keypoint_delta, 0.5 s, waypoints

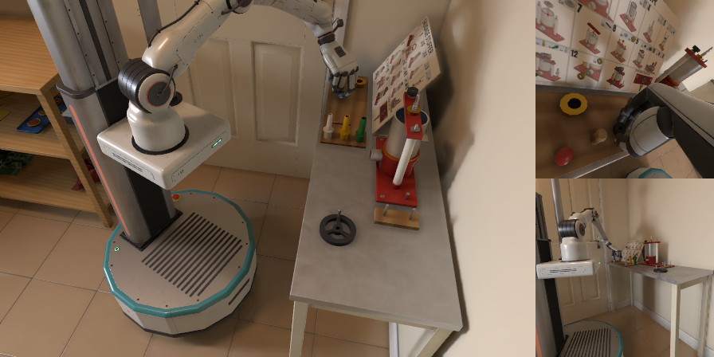R 277 819 1275, 0 100 0, 64 0 -77, 20, tips 21 43 176, 34 86 178, 8 82 177, -14 58 84, -30 57 76. Base. Camera 1594, -1 71 70, 100 1 0

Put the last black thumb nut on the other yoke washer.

R500479500510500489490500512t503517496i498489496m500495498r500502495l500501496 B500500500
